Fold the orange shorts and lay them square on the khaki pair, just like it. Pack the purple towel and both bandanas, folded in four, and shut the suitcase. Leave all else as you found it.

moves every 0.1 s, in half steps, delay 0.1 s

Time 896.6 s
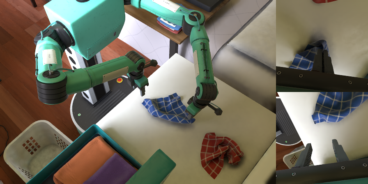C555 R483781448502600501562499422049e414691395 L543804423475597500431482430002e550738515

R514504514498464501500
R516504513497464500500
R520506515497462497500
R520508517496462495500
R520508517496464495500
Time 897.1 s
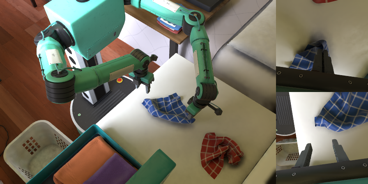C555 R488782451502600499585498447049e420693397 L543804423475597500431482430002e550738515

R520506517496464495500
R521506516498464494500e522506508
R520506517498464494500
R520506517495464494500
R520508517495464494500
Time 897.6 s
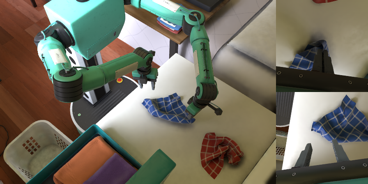C555 R493784455507600498597493478049e426695399 L543804423475597500431482430002e550737515

R520508517496464495500
R520508517498464494500
R520506517498464494500
R519506516496464495500
R520506517496464495500
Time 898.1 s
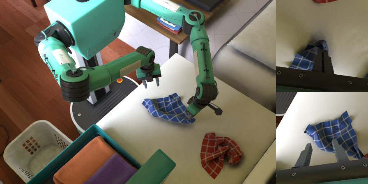C555 R499787459512599498599488511049e431698400 L543804423475597500431482430002e550737515

R520508517496464495500
R520508517498462494500e518510509
R520508517496462493500
R520506517495464494500
R518506519496464495500
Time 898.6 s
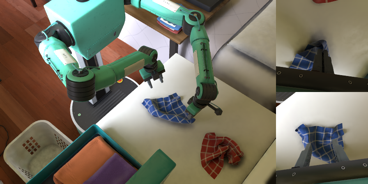C555 R505789463517598499589485544049e435700402 L543804423475597500431482430002e550737515

R520506517496464495500
R520506517498464494500
R517506517498466494500
R509504511497478497500
R504500505499492498500
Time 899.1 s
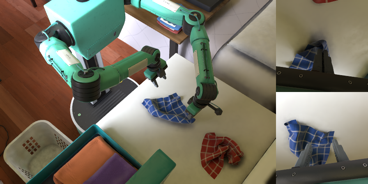C555 R510791468521598503569483570049e439703404 L543804423475597500431482430002e550737515

hold
hold
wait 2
R496498501
R494498500
hold
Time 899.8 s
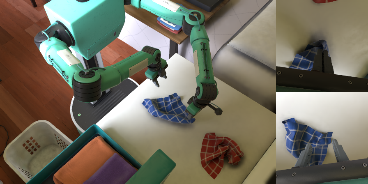C555 R511791468522598503567483573049e439703404 L543804423475597500431482430002e550737515

hold
hold
R516522500494502502500
R534546500491502505500
R544558500490502506500
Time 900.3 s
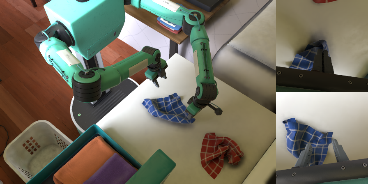C555 R511793468521598502567484572049e440704405 L543804423475597500431482430002e550737515

R544556500488502505500e552528537
R543554498488502505500e552528540
R541554499488502505500
R541554496488502505500 L498496501
R539556496490502503500
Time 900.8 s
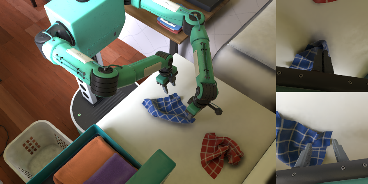C555 R523808467516598492569495572049e454712414 L543804423475597500431482430002e551737515

R524548498494500502500
R507542502
R498538501
R497536500
R497522500
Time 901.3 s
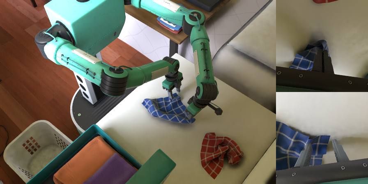C555 R528821467513598487569500572049e461721420 L543804423475597500431482430002e551737515

hold
hold
R498502501500500500491
hold
hold
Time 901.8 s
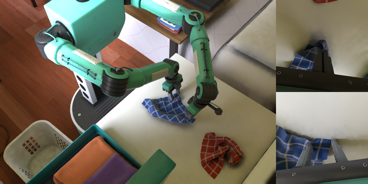C555 R528824467513598486569501572040e461723421 L543804423475597500431482430002e550738515

R497502500502500499503
R497502500502500499496
hold
hold
hold
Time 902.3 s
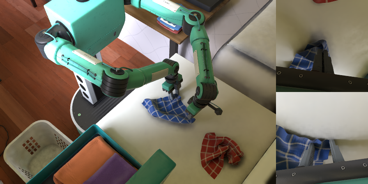C555 R528824467513598487569500572036e461723420 L543804423475597500431482430002e550738515

R498502501500500500493
hold
hold
R498502501502500499494
hold
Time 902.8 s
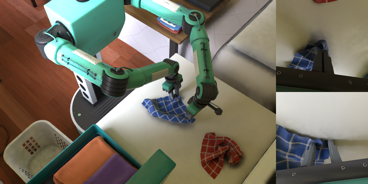C555 R528824467513598487569501572024e461723421 L543804423475597500431482430002e550738515

hold
R498502501499500498494
hold
hold
hold
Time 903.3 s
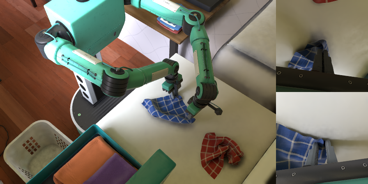C555 R528824467514598486569500572018e461722421 L543804423475597500431482430002e550738515

R498502501502500499494
hold
hold
R498502501500500500500
R498502501500500500496
hold
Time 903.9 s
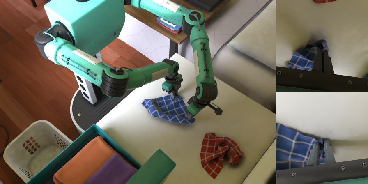C555 R528824467514598486569500572012e461722420 L543804423475597500431482430002e550738515

hold
hold
R498502501500500500497
hold
R498502501500500500505
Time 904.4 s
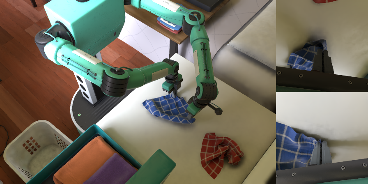C555 R528824467514598486569500572002e461722421 L543804423475597500431482430002e550738515

hold
hold
R498498501
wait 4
R497498500500500500495
hold
hold
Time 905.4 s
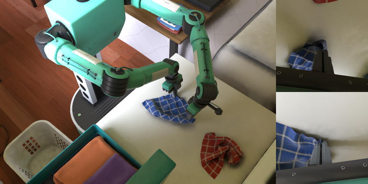C555 R528824467513598486569501572002e461722421 L543804423475597500431482430002e551737515

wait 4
R487474503 L500482503498500501500
R473442505 L501464504495500504500
R464422504501500502500 L502450506494500505500
R461422504 L501450507494500505500
R463422505 L502450506494498505500
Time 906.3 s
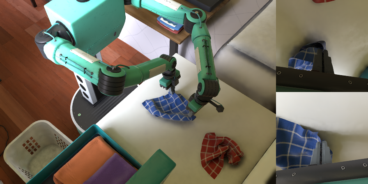C555 R524814467513598487569500572002e458715418 L544798424473596497432479430002e552736518

R463422505501500502500 L502452506495498507500
R465420506497500505500 L501446510495500507500e509478511
R465420506491500511500 L495438512494500505500
R467420507486500514500 L489430515492500506500
R468418509484500516500e499440527 L490430516494500508500
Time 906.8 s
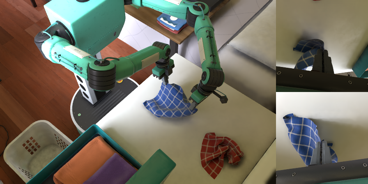C555 R515793468510598484569504572002e452701415 L544784425468595492433472431002e556730523

R470418507484500516500e499440530 L490430513494500508500
R470418507484500516500 L489430515492500506500
R468420506486500514500 L488432513492500506500
R468418506486502514500 L489430515494500508500e507474518
R468418506484502516500 L489430515494500508500
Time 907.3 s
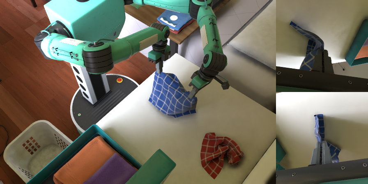C555 R508772470497596471567523570002e450686422 L542767429463592486435463433002e560725530

R468418506483500514500 L490430513492500506500
R468418506483500514500e490450532 L489430512491500508500
R468418506484500516500e490452532 L489432515494500508500
R470416507484500516500e490456532 L489432515494500508500
R470418507486500514500e484450537 L488432513492500506500
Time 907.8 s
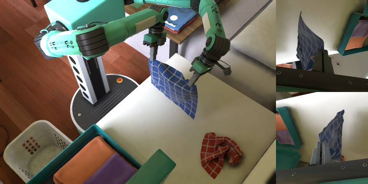C555 R500751472485590459563541566002e448673430 L540749432456588480438454436002e561719535

R477444504489500509500e485460531 L491452508494500505500
R488476502e494482515 L495478504
hold
hold
hold
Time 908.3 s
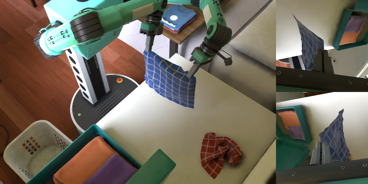C555 R496739473479585452560550562002e445665436 L538739434453585476440450438002e562716537

hold
L494496502
R494498500 L492496499
hold
hold
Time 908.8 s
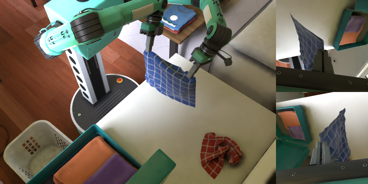C555 R496739473479585452560550563002e445665436 L538739434453585476440450438002e562716537

hold
hold
hold
hold
hold
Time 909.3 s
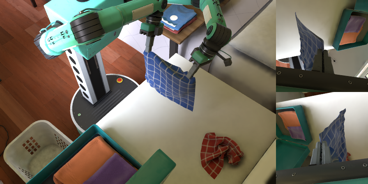C555 R496739473479585452560550563002e445665436 L538739434453585476440450438002e562716537

hold
hold
hold
hold
hold
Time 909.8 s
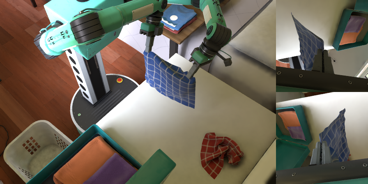C555 R496739473479585452560550563002e445665436 L538739434453585476440450438002e562716537

hold
hold
hold
hold
hold
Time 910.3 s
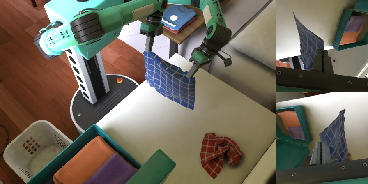C555 R496739473479585452560550563002e445665436 L538739434453585476440450438002e562716537

hold
hold
hold
R514506522503500497500 L515504518503500497500
R529512544506500495500 L537510537506500495500
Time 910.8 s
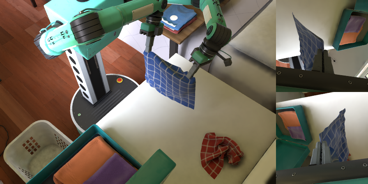C555 R496739473479585452560550563002e445665436 L538739434453585477440450438002e562716537

R538514557506500495500 L548514548508500494500
R538512557506500495500e535514536 L550514547508500494500e509498529
R537512553508500494500 L546512545506500492500e509494529
R535514551508500491500 L544510544506500492500e509498532
R535514551506500492500 L544514544508500494500e508502525
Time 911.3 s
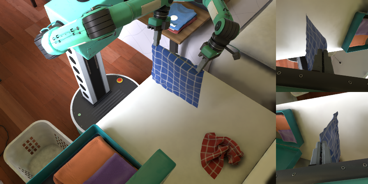C555 R506743487483589458563543565002e453668444 L551743446459589482437457435002e565716545

R534514550508500494500 L542516541508500494500
R520518533 L528518527
R503520513 L508518509
R494522500 L497520497500500497500
R492522496 L495520494
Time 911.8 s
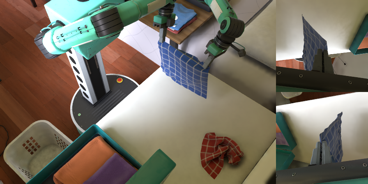C555 R512748495486591461564538567002e459672450 L558748453461591486436462433002e567717551

R483520489 L486520486
R472520479 L475520477
R466518471 L467520467
R463518468 L466518466e492506472
R463518468 L467518467e491504468
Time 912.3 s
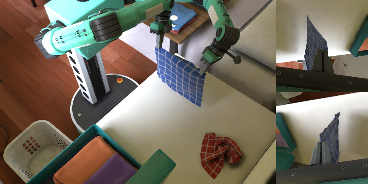C555 R508754491487591461564538567002e458674446 L554754449462591486435463433002e566720548

R464520470e483500470 L467518467e490506469
R466520469 L467518467
R466518469 L467516467
R463520468 L465520464
R462522467 L463520463
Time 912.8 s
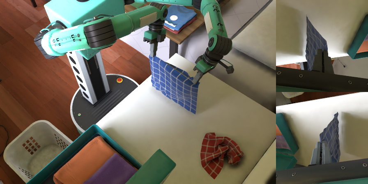C555 R501759483487591461564538567002e454673438 L547759442462591486435463433002e564721541

R460522465 L463522463
R460522465 L463520463e485506463
R460522465 L463522463
R460522465e476502468 L462520464
R460522465 L462522464
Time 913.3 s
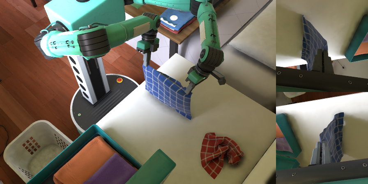C555 R492766474487591461564538567002e449675429 L537766432462591486435463433002e561724533

R460522465 L463522463
R462532467 L465532464
R462540467 L466540466
R463546468 L467546467
R464546470 L469546469e479520466
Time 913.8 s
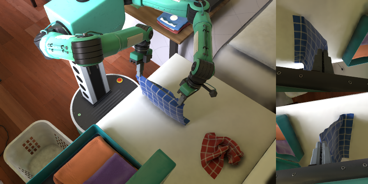C555 R483774465487591461564538567002e444677422 L529775423462591486435463433002e556728524

R464546470 L469544469
R466544471e488518476 L471542472
R476528481 L480526483
hold
hold
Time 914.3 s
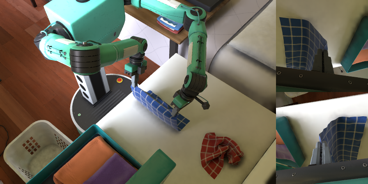C555 R477784458487591461564538567002e441681416 L522784416462592486435463433002e552733516

hold
hold
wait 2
R486510493 L494510492
R476522484 L485522482
R471530478 L479530476498500501500
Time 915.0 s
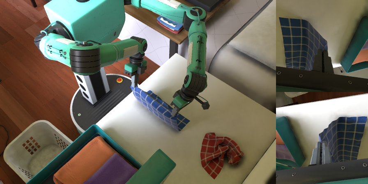C555 R476785458487591461564538567002e441682416 L522785415462591486435463433002e551734516

R474530478 L479530476
R472530479500502500500 L482528479
R476530484 L487528482499498498500
R495532504 L504530502e497510500
R520534527 L526532525
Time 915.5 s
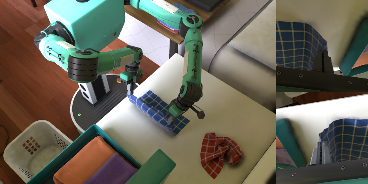C555 R471793452487591461565538566002e439686411 L517793410461591486436462434002e546739510

R533534543 L541532539
R535534544 L543532542
R528530539e544528528 L537528537
R523526533e539524527 L531524531
R521524532 L529524531
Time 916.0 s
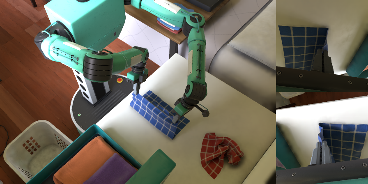C555 R479802460487591461565538566002e451694418 L525802417461591485436462433002e552743518

R524524532 L530524530
R524526532 L532524528
R521526532 L529522528
R519524529 L529522528e511510522
R519524529 L526522525e510506521
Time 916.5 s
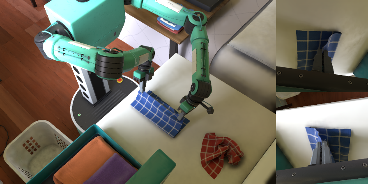C555 R486809467487591461565538566002e460701425 L532809425461591486436462433002e555747525

R518524527 L526522525
R516524526 L522520523
R509514516 L517512514
L507502505
hold
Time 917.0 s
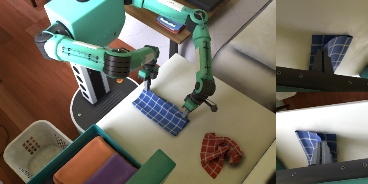C555 R491815473487591461565538566002e465707430 L538815431461591486436462433002e558749530

hold
hold
R479482484 L485480482
R465468467501500502500 L470464465
R456458456 L461454454
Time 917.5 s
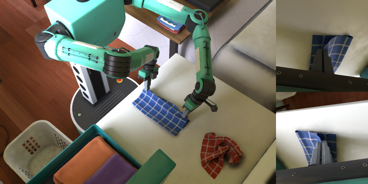C555 R491814472487591461565538566002e464706429 L537815430461591486436462433002e557748529

R453458456 L463454456e480478457
R455458459501500502500 L464454457e478476458
R457460461 L462458458e477478460
R457468461 L464466460497498497500
R455478462 L465474461
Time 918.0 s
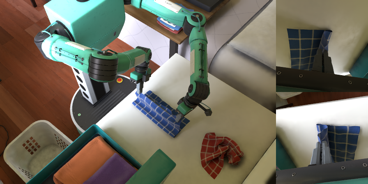C555 R481804461487592462564537567002e453696418 L527804419461591486436462433002e552743519

R458482462e456478469 L465480461
R459484464e456478472 L465482461
R458484465 L465482461
R461488470 L470484468
R485508494 L494506492
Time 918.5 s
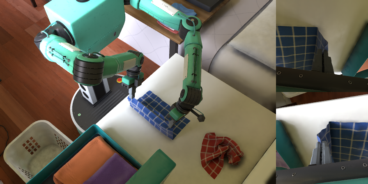C555 R472800452487591462564537567002e441690411 L519800410462591485436463433002e545741509

R512530521 L518530519
R529544538 L537544534e520520530
R532546541 L539544537
R531542540 L538540539
R531538540 L538536539
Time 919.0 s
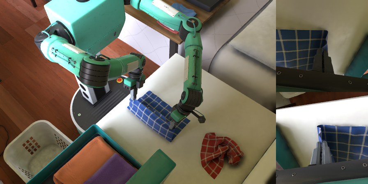C555 R475807454487591461564538567002e448697414 L521807412462591485436462433002e547745512

R532536541 L539532540
R533534543 L541532539
R529526538 L537524534
R524518532 L530516530e512508521
R520514530 L528510527e512502521
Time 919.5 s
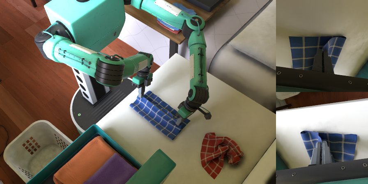C555 R484816464486591461564538567002e459706422 L530817422462591485436462433002e552750522

R518512527 L525508523e510504518
R510508518 L517506517e506502510
L508500506
hold
hold
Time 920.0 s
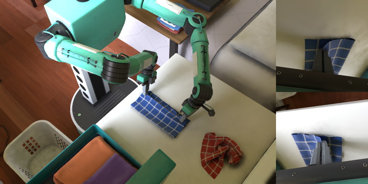C555 R489819469487591461564538567002e463710426 L535819427462591485436462433002e555750526

hold
R494500502511500491500 L503498500508500491500
R494504502520500483500e467496457 L502502499519500482500
R493504501524500479500 L500502497523500475500
R493504501525500477500 L499502498523500475500
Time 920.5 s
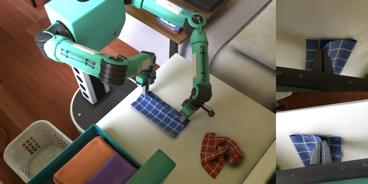C555 R489820469492594467566529569002e460709422 L535820427467594491434470431002e553748523

R495504504525500477500 L503502500523500475500
R495504504526500478500 L503502500523500475500
R494504505526500478500 L503500500523500475500
R493502504523500478500 L503500500521500475500
R493500504515500487500 L502498499513500484500
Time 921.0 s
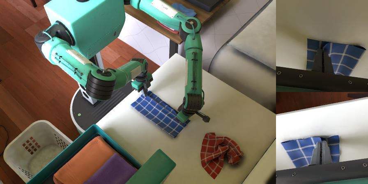C555 R489821469512599488569500572002e448712409 L535821427487598512430500428002e546744510

L503496500
hold
hold
hold
R497500505500498500510 L504496502499500498510
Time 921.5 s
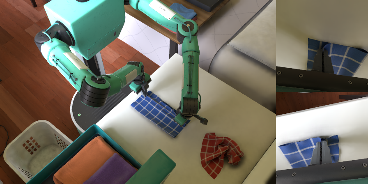C555 R489821469518598494569491572002e444714405 L535822427493598518431508429002e543743507

R499500508500498500515 L507496505499500498515
R503500510500500500500 L508498509
R506500508500500500508 L505498509499500498508
R505500506 L505498509
R504500507500500500508 L505498509500498500508
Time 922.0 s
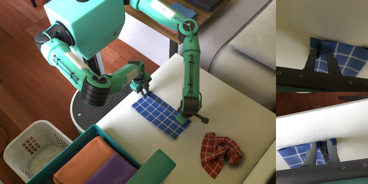C555 R490822471518598495569491572025e445715406 L537822428494598518431508429025e544743508

R504500507 L506498508
R505500509500500500508 L505498509500500500508e500496497
R505500509 L505498509
R505498509500500500509 L505498509499500498509
R506498508 L505500509
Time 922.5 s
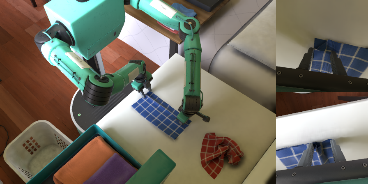C555 R491822472518598495569491572041e447715407 L539822429494598518431508428041e545742509

R506494508 L506494508
R504466507e500472506 L506464508
R504432507 L504430507
R504414507 L502412509
R504418507 L504416507502500499500e508458506
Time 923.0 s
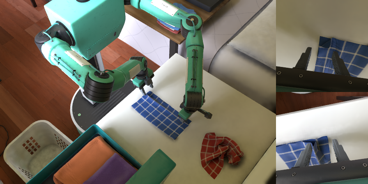C555 R493815474518598495569491572050e447710409 L540815431494598517431508428050e548738512

R503448503 L503446503e500468497
Le496488495
R498498501
hold
hold
